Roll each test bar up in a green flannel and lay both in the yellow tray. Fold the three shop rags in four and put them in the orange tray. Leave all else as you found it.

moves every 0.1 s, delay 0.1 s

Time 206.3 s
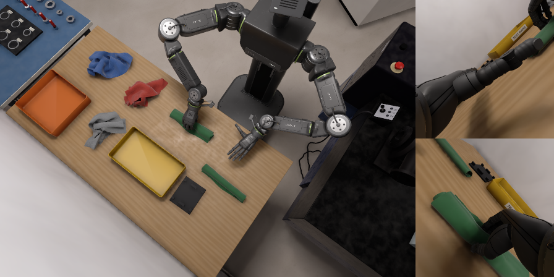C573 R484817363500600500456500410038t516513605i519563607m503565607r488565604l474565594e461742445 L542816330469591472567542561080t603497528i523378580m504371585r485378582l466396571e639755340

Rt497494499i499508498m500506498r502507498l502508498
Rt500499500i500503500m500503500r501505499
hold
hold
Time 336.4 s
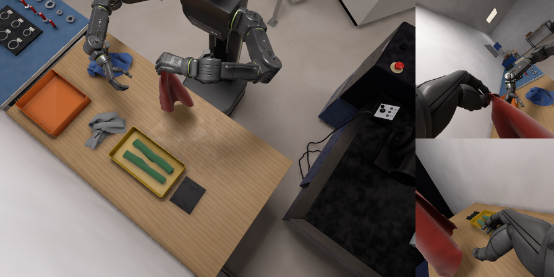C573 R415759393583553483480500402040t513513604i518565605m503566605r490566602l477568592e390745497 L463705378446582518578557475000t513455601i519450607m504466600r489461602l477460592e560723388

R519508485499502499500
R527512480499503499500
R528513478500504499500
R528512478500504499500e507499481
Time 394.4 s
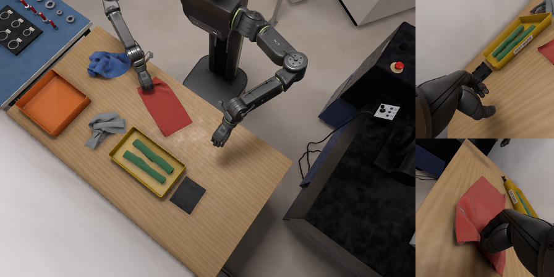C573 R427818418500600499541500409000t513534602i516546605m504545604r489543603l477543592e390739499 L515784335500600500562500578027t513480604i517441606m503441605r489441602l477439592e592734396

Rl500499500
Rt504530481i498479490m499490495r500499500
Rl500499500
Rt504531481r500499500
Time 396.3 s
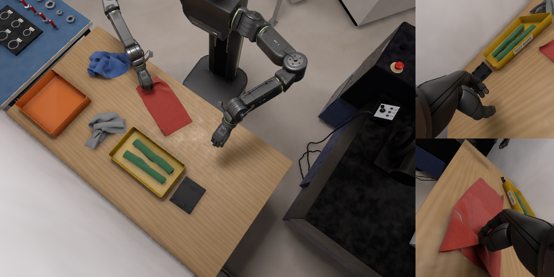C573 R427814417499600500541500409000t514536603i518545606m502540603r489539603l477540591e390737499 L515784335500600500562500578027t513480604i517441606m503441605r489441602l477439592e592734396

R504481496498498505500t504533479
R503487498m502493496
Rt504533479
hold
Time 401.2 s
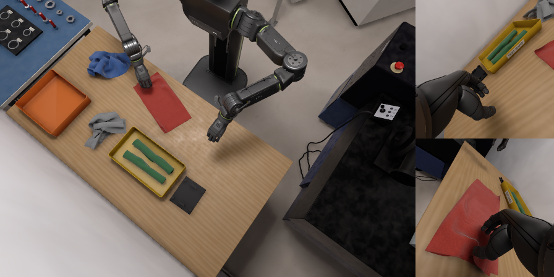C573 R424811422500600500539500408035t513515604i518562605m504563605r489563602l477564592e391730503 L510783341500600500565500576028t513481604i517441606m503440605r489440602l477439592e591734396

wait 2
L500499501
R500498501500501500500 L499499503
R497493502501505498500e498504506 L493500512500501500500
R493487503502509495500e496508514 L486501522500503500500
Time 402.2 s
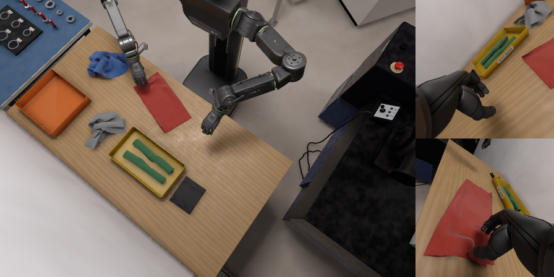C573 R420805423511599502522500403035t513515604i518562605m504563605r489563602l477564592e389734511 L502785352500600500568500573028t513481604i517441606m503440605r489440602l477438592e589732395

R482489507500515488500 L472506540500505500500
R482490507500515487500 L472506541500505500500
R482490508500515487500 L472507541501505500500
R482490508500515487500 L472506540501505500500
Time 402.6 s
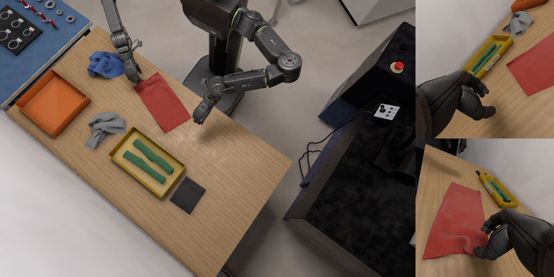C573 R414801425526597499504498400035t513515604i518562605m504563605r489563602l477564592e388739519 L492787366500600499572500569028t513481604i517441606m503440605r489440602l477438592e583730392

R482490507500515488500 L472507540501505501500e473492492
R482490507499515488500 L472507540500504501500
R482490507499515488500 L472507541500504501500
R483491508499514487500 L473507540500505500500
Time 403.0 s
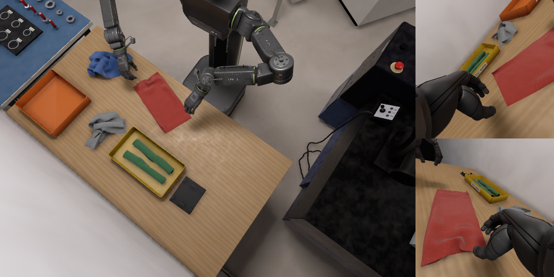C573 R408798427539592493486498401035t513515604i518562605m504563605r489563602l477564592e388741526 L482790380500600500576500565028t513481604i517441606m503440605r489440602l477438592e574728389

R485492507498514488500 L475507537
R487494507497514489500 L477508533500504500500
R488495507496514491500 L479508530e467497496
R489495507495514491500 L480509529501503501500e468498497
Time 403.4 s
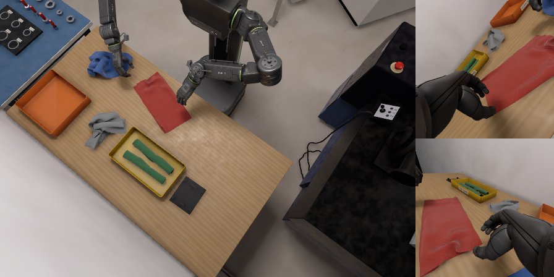C573 R404795428549586484471499404035t513515604i518562605m504563605r489563602l477564592e388743531 L474792391500600499578500562028t513481604i517441606m503440605r489440602l477438592e565727387

R490495507495514491500 L480509529501503501500
R490495507495514491500 L480509529500504500500
R490496506495514491500 L480509529500503500500
R490496506495514491500 L480509529500503500500
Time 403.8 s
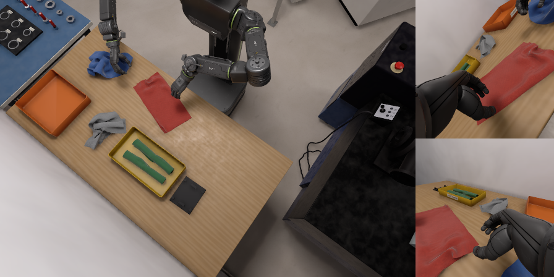C573 R399793430554578469453498412035t513515604i518562605m504563605r489563602l477564592e390745538 L466796402501600500581500559028t513481604i517441606m503440605r489440602l477438592e551727386

R490496506495514491500 L480509529500503501500
R490495507495514490500 L480509528500503501500e466504503
R490495507495514490500 L480509529500503501500e465504505
R491495506495514491500 L481508527500503500500e466505506
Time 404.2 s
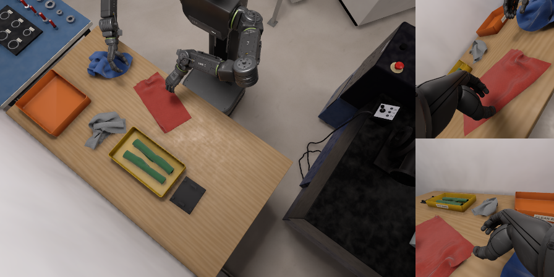C573 R395792432557569455438499421035t513515604i518562605m504563605r489563602l477564592e392747544 L458799412500600500583500556028t513481604i517441606m503440605r489440602l477438592e538728387

R494497504496510494500 L487506519e477504504
hold
R501499501 L500501503
hold
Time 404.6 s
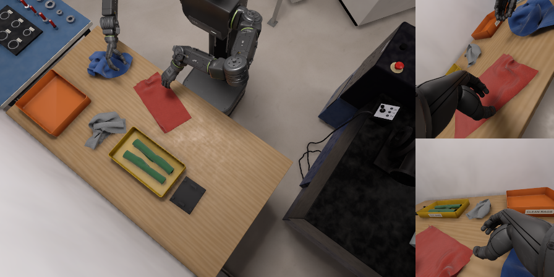C573 R393791433556564448432500427035t513515604i518562605m504563605r489563602l477564592e392748546 L454801416500600500584500555028t513481604i517441606m503440605r489440602l477438592e532729388

hold
L501499501
hold
hold
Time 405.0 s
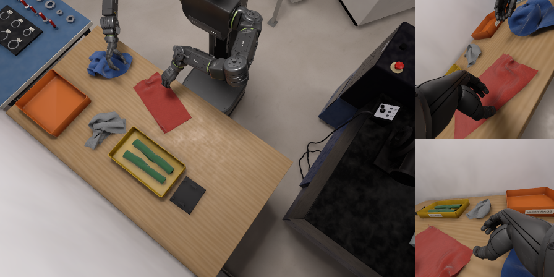C573 R393791433556564448432500427035t513515604i518562605m504563605r489563602l477564592e392748546 L455801416500600500584500554028t513481604i517441606m503440605r489440602l477438592e532729388

R502499499 L502499500
L503499500
hold
hold
hold
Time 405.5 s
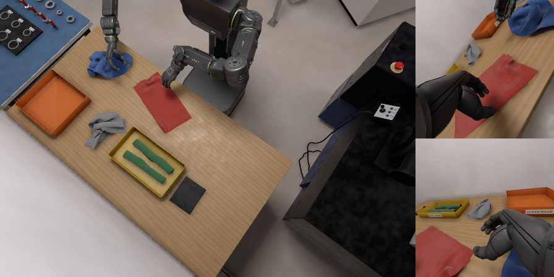C573 R393791433556564448432500427035t513515604i518562605m504563605r489563602l477564592e392748546 L455801416500600500584500554028t513481604i517441606m503440605r489440602l477438592e533729388

L492504509
L482509518500499500500
L475512525
L473513527501498500500e460510514
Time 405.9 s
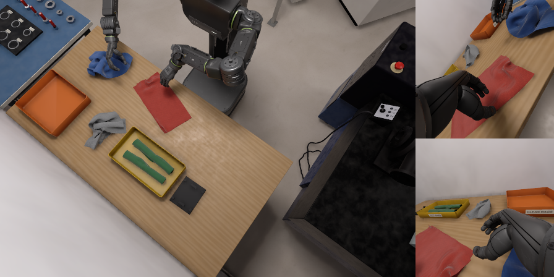C573 R393791433556564448432500427035t513515604i518562605m504563605r489563602l477564592e392748546 L450803421501600500583499555028t513481604i517441606m503440605r489440602l477438592e525732390

L474513527
L475513526
L475512526500499501500
L475514526
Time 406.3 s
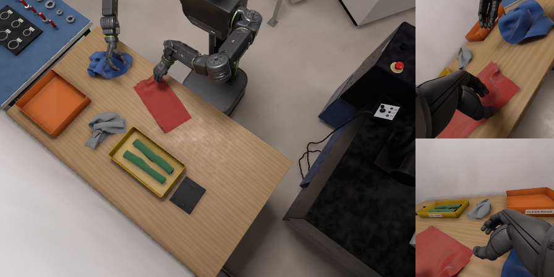C573 R393791433556564448432500427035t513515604i518562605m504563605r489563602l477564592e392748546 L440808430501600501583499556028t513481604i517441606m503440605r489440602l477438592e512736396

L480520522500499501500e470517518
L487525516e478517514
L494524509
L499519504
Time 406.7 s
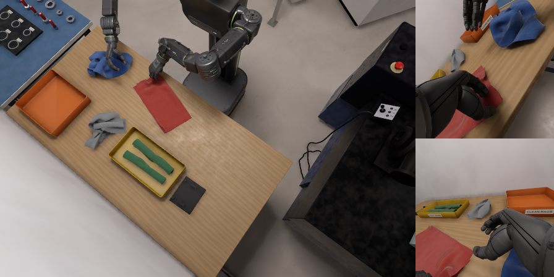C573 R393791433556564448432500427035t513515604i518562605m504563605r489563602l477564592e392748546 L434815436501600501582499557028t513481604i517441606m503440605r489440602l477438592e505740400

R502498500 L501510501
hold
Li501499500
L501503501500500499500
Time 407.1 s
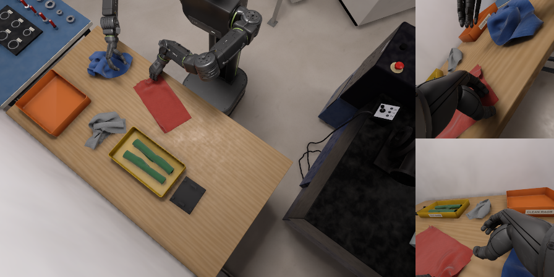C573 R393791433556564448432500427035t513515604i518562605m504563605r489563602l477564592e392748546 L434818437500600500582500557028t513481604i517441605m503440605r489440602l477438592e503743401

hold
hold
hold
Lt500495500i500504500m500505500r500505500l500504500
hold
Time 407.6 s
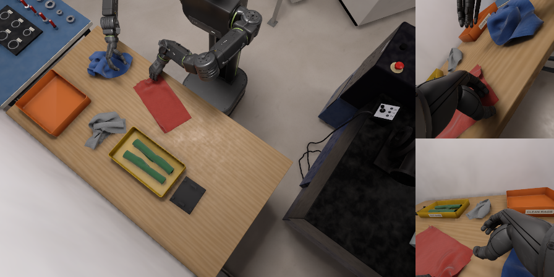C573 R393791433556564448432500427035t513515604i518562605m504563605r489563602l477564592e392748546 L434818437500600500582500557026t513480605i517442605m503441605r489441602l477439592e503743401

Lt500495500r500505500
Lt500496500i500503500m500504500r500505500l500505500
Lt500496500i500503501m500504501r500505500l500506500
Lt500496500m500504501r500505500l500506499
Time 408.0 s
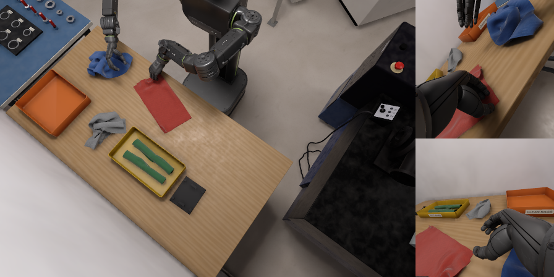C573 R393791433556564448432500427035t513515604i518562605m504563605r489563602l477564592e392748546 L434818437500600500582500557016t513475605i517446605m503446605r489447602l477444592e503743401

Lt500496500i500503500m500505500r500505500l500506499
Lt499495500i500505500m500505500r500505500l500506500
Lt499495500m500505500r500505500
Lt500494500i500504500m500505500r500505500l500505500
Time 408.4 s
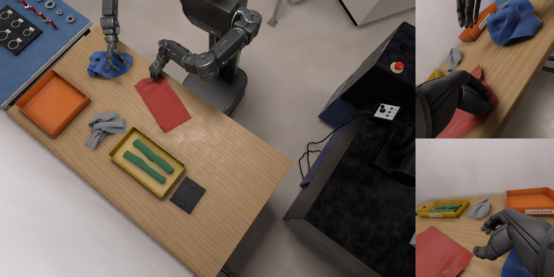C573 R393791433556564448432500427035t513515604i518562605m504563605r489563602l477564592e392748546 L434818437500600500582500557006t512471605i517452605m503452605r489454602l477452592e503743401

Lt500494500i500505500m500505500r500505500l500506500
Lt500493499m500501499r500505500
Lt500491499i500505500r500505500l500505500
Lt500496499i500506499m500499500
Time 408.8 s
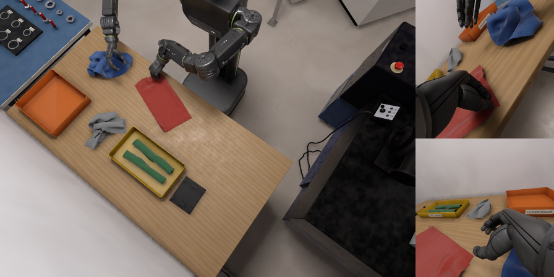C573 R393791433556564448432500427035t513515604i518562605m504563605r489563602l477564592e392748546 L434818437501600500582499557001t512467606i517455606m503454605r489460602l477458592e503743401

Lt501488496i500506498m500503500r500501500l500501500
Lt503474488i499513494m501508498
Lt506463478i498519490m501511495
Lt506466477i499520489m501510495
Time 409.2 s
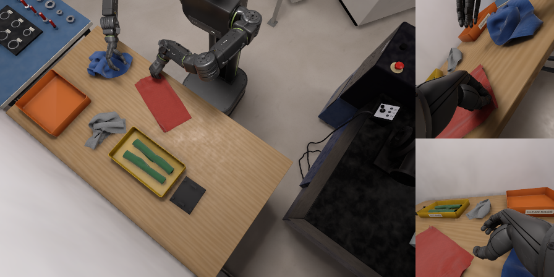C573 R393791433556564448432500427035t513515604i518562605m504563605r489563602l477564592e392748546 L434818437501600501582499557000t511459603i517458605m504456605r489461602l477460592e503743401

Lr500501500
L502502500i498517490
hold
Li498517490
hold
hold
L502503500
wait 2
Le501508498
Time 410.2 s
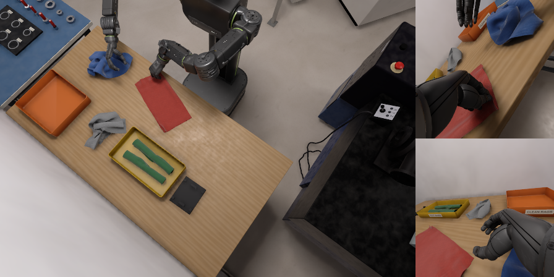C573 R393791433556564448432500427035t513515604i518562605m504563605r489563602l477564592e392748546 L434818437501600500582499557000t512457602i518460604m506456605r489462602l477460592e503743401

Re499499499
hold
hold
hold
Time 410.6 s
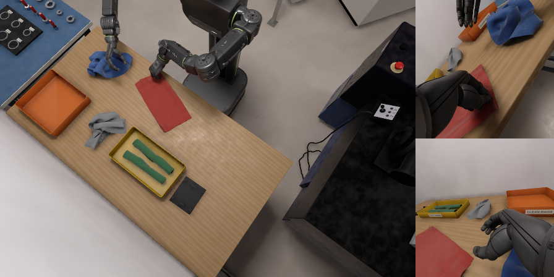C573 R393791433556564448432500427035t513515604i518562605m504563605r489563602l477564592e392748546 L434818437501600500582499557000t512457602i518460604m505456605r489462602l477460592e503745401

hold
L503502501
L504501502
L505501505t506471479
L507501507
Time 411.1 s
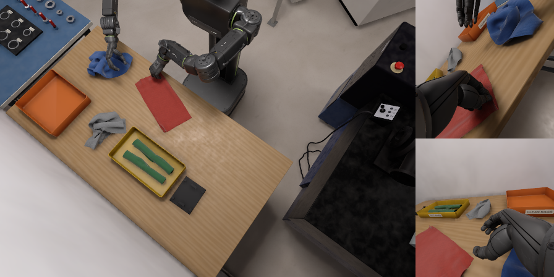C573 R393791433556564448432500427035t513515604i518562605m504563605r489563602l477564592e392748546 L434818437501600500582499557000t512456602i518460604m506456605r489462602l477460592e503745401

L508501509
L509501509
L509501509
L509501509
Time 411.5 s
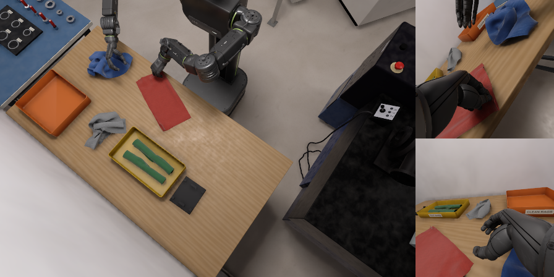C573 R393791433556564448432500427035t513515604i518562605m504563605r489563602l477564592e392748546 L436818440501600500582499557000t512456602i518460604m506456605r489462602l477460592e503745401

L509501510
L509501510e500508499
Re500500499 L509501510
L508502509
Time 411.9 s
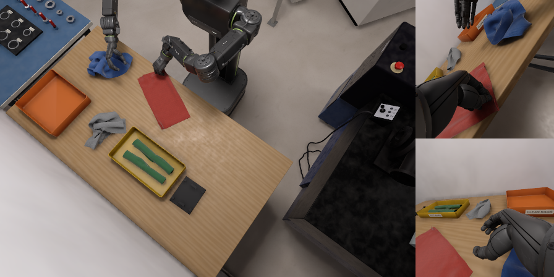C573 R393791433556564448432500427035t513515604i518562605m504563605r489563602l477564592e392747546 L439818443501600500582499557000t512456602i518460604m506456605r489462602l477460592e503747401

L506501506
L504501504
hold
hold
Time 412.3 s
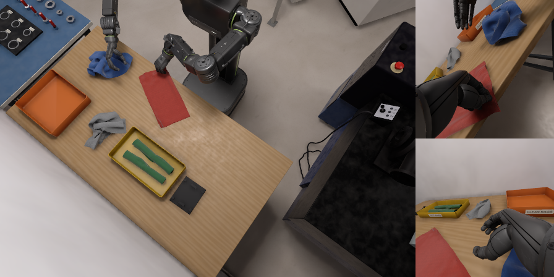C573 R393791433556564448432500427035t513515604i518562605m504563605r489563602l477564592e392748546 L440818445501600500582499557000t512456602i518460604m506456605r489462602l477460592e503748401

hold
L502494500
L502485500e501488500
L503476500e502475500
L505472501e502467502
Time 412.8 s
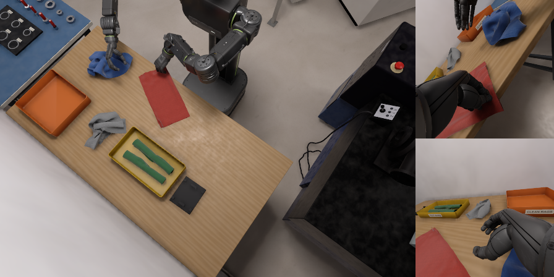C573 R393791433556564448432500427035t513515604i518562605m504563605r489563602l477564592e392748546 L440816445501600501582499557000t512456602i518460604m506455605r489462602l477460592e503746401

L505479501e501474503
L503488500
Lt506473482i498515492m498510495r500496500l500497500
Lt503481488i499511495m498507497
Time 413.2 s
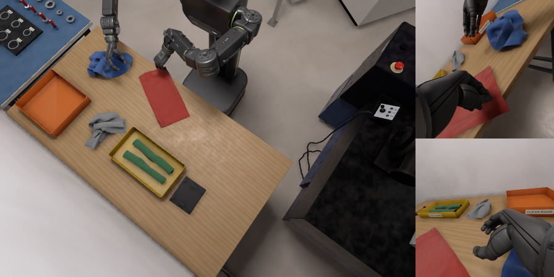C573 R393791433556564448432500427035t513515604i518562605m504563605r489563602l477564592e392748546 L441809445501600500582499557000t512456602i518460604m506455605r489462602l477460592e504737401

Lt502489493i500506498m498504498
Lt502498498i502502500m500501500
Lt502503500i504498501m500500501 B497498500
Lt500503500 B486492500
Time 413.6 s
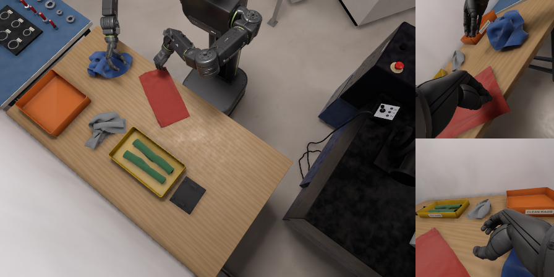C573 R393791433556564448432500427035t513515604i518562605m504563605r489563602l477564592e392748546 L441809445501600501582499557000t511457601i519460605m502456605r489458602l477457592e504737401

B473485500
B462479500
B455475499
B454474500
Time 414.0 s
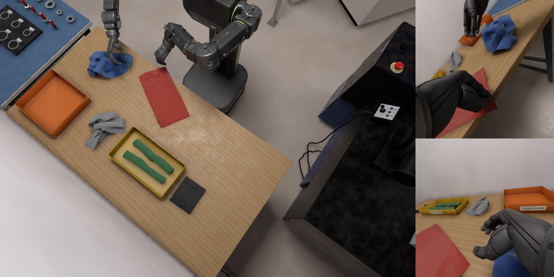C573 R394791448556564448432500427035t513515604i518562605m504563605r489563602l477564592e394748565 L443809460501600501582499557000t510460601i519460605m502455606r489458602l477457592e505737420

B458477500
B467482500
Lm501501499 B480489500
Li501497501
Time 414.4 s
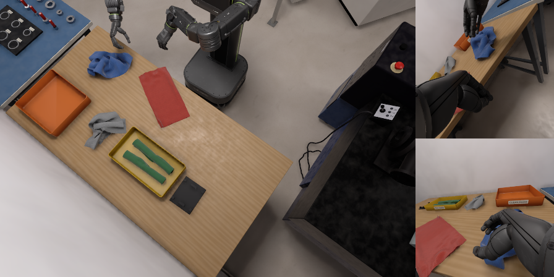C573 R396791467556564447432500427035t513515604i518562605m504563605r489563602l477564592e395748580 L444808479501600500582499557000t510460601i519460605m502455606r489458602l477457592e506737436

hold
hold
Lt500501500
hold
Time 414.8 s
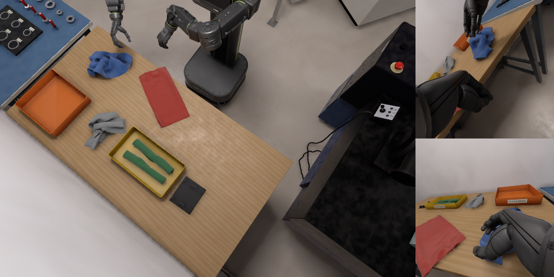C573 R396791466556565448432500427035t513515604i518562605m504563605r489563602l477564592e395748580 L444809478501600501582499557000t510460601i520459605m503455606r489458602l477457592e506737436

hold
hold
hold
L504502493497502505500t500502500i501497501m500500499r500499500l500499500e503495499
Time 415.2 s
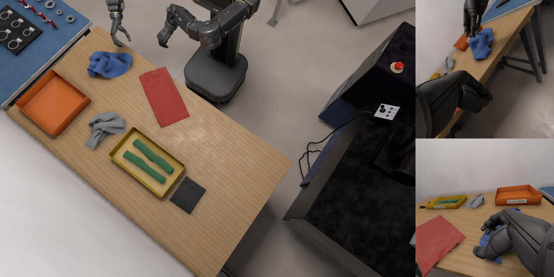C573 R396791467556564448432500427035t513515604i518562605m504563605r489563602l477564592e395748580 L444809479501600501582499557000t510460601i520459605m503455606r489458602l477457592e506737436

L507505487494504511500t499511501i502490502m500493500r500492501l499494501e508496495
L510507482493505514500t499523502i501479503m499484501r500482501l498482501
L511508480493505515500t500526501i500477501m500481500r500479500l500479500
L511509479492505516500t501519501i499482500r501486499l501484499
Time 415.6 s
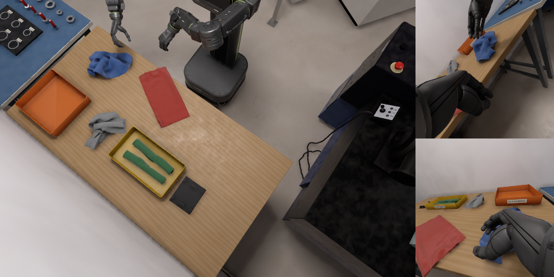C573 R396791467556564448432500427035t513515604i518562605m504563605r489563602l477564592e395748581 L445810475489599494584512553015t510474603i521447608m502445606r489446603l475445593e510737433

L511509480492505516500i499490499m501493500r500492499l501491498
L511509480492506516500t501503501i499496498m501497500r500496499
L511508480492506516500i499499499
L511509480492506516500t501499501i499500499e527529483
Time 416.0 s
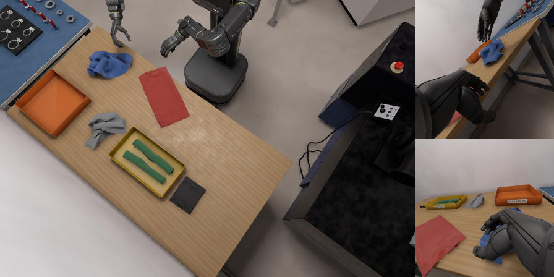C573 R396791467556564448432500427035t513515604i518562605m504563605r489563602l477564592e395748581 L448813468472595487583531546041t511488603i520434607m503435606r489435602l477433592e515741429

L510509480492505516500e532535483
L510510479492505516500e537539484
L510510479492505516500t501500500i499501499e540538486
L511509479492505516500t501500500e541536490
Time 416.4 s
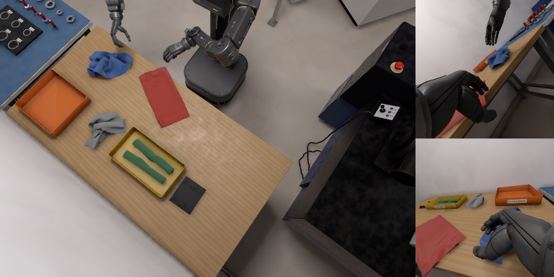C573 R396791467556564448432500427035t513515604i518562605m504563605r489563602l477564592e395748581 L450816459452585480577552536040t512487604i519434606m504434606r489434602l476432591e529755422

L510509481492505515500e539533493
L508507486494504510500e528524497
Le515513499
hold
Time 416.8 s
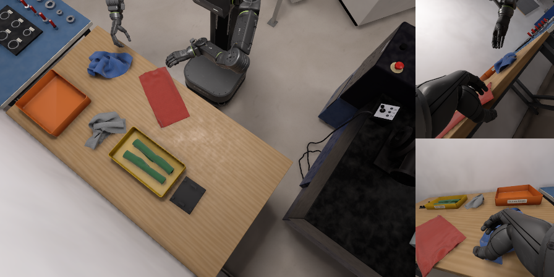C573 R396791467556564448432500427035t513515604i518562605m504563605r489563602l477564592e395748581 L453819454439576477571565527040t512487604i518435605m504434606r489434602l476432591e538762421

L501499500500500501500
hold
L501499500
L496502497
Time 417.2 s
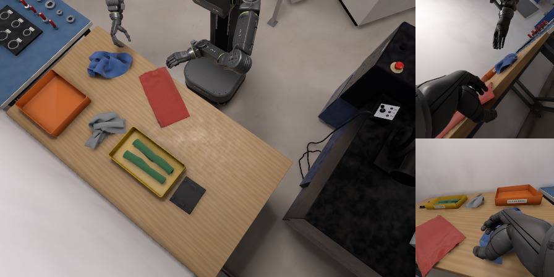C573 R396791467556564448432500427035t513515604i518562605m504563605r489563602l477564592e395748581 L453819453437574477570567526040t512487604i518435605m504434606r489434602l476432591e540764420

L488506493e500510502
L483507490e501514503
L484504489e501512503
L486501489e501508502
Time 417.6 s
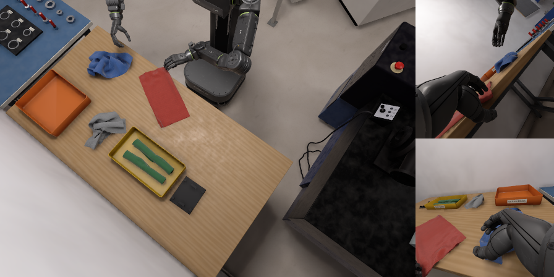C573 R396791467556564448432500427035t513515604i518562605m504563605r489563602l477564592e395748581 L449821451438575477570567526040t512487604i518435605m504434606r489434602l476432591e540766421

L488499490e501505501
L490499492e501505501
hold
hold
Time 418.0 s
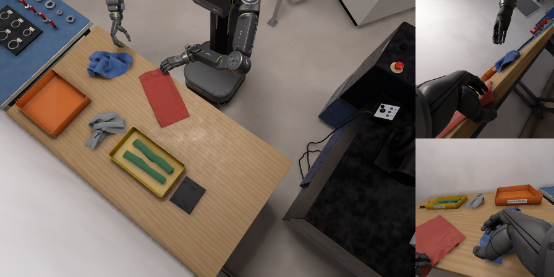C573 R396791467556564448432500427035t513515604i518562605m504563605r489563602l477564592e395748581 L444821447438575477570567526040t512487604i518435605m504434606r489434602l476432591e540768422

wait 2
Lt500497500i500503500m500503500r500503500l500505500
Lt500495500i500505500m500506500r500505500l500507500
Li500505500
Lt500496500i500505500m500506500r500505500l500506500
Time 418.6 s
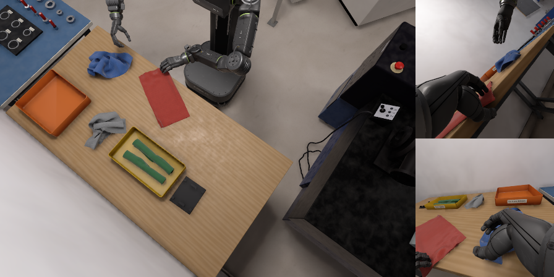C573 R396791467556564448432500427035t513515604i518562605m504563605r489563602l477564592e395748581 L444821447438574477570567526032t512484604i518439605m504439606r489438602l476438591e540769422

Lt500496500i500505500m500506500r500505500l500506500
Li500505500m500506500l500506500
Lt500496500i500505500m500506499r500505500l501505500
Lt500496500i500505500m500507499r500505500l501505500
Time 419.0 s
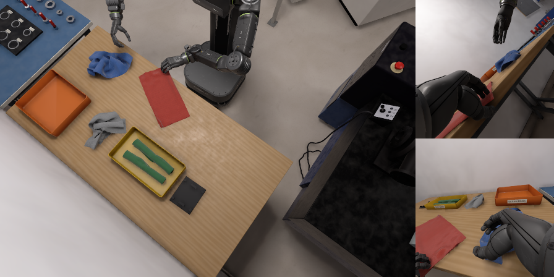C573 R396791467556564448432500427035t513515604i518562605m504563605r489563602l477564592e395748581 L444821447437574476570567526024t513480604i518444605m504444606r489443602l476444591e540769422

Lt500496500i500505500l500504500
Lt500496500i500506500m500502499r500505500l500504500
Lt500496500i500506500m500501499r500505500l500504500
Lt500496500i500507499r500505500l500504500
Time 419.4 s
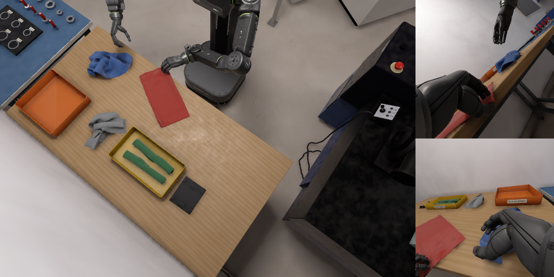C573 R396791467556564448432500427035t513515604i518562605m504563605r489563602l477564592e395748581 L444821447437574476569567526016t513476604i518449606m503445606r489448602l477450591e540769422

Lt500496500i500508499r500505500l500504500
Lt500496500i500508499r500505500l500504500
Lt500495500r500506500l500504500
Lt500495500i499507498r501502499l500504500
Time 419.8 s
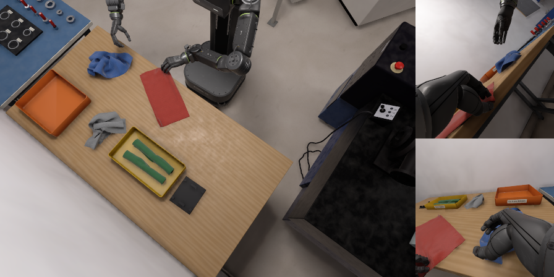C573 R396791467556564448432500427035t513515604i518562605m504563605r489563602l477564592e395748581 L444820447437574476569567526008t513471605i519455606m503446605r489451603l477455592e540769422

Lt500494500i499507498l500505500
Lt500494500
Lt500492499i499503499
hold
